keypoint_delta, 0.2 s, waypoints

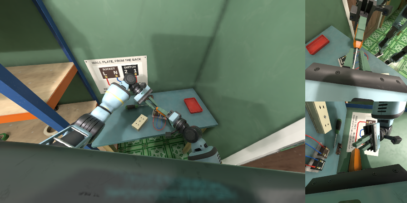R 46 468 363, -66 12 74, -31 -94 -12, 23. L 11 469 397, 70 58 -42, -66 31 -68, 16. Base. Head 6 47. Camera 1443, 0 73 68, 100 0 0

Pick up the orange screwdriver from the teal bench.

R500501501492479497507522502 L500500501 B501500500
